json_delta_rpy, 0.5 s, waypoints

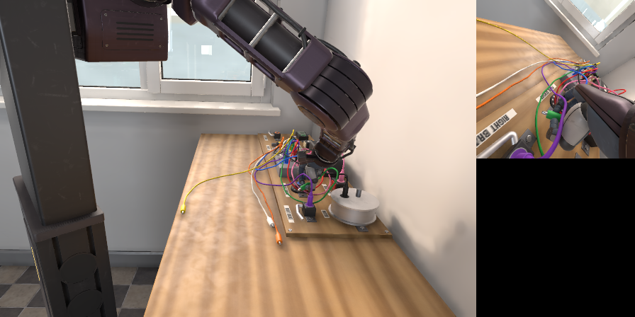R 444 -187 51, -1 0 -100, 47 88 0, 2, tips 13 28 90, 17 47 91, 5 38 52, -8 37 47, -18 35 43. Base. Camera -185 -641 420, 60 71 -36, 77 -64 3

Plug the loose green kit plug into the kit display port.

{"arm": {"position": {"x": -38.5, "y": 29.3, "z": -6.8}, "grip": 0.00, "thumb": {"thumb_x": 2.5, "thumb_y": 13.9, "thumb_z": -6.9}, "index": {"index_x": 1.3, "index_y": -13.0, "index_z": -8.0}, "middle": {"middle_x": 0.0, "middle_y": 0.0, "middle_z": 0.1}, "ring": {"ring_x": -0.1, "ring_y": 0.0, "ring_z": -0.1}, "little": {"little_x": 0.3, "little_y": 0.0, "little_z": 0.1}}, "base": {"forward": 0.1, "left": 0.3, "turn_left": 0.0}}
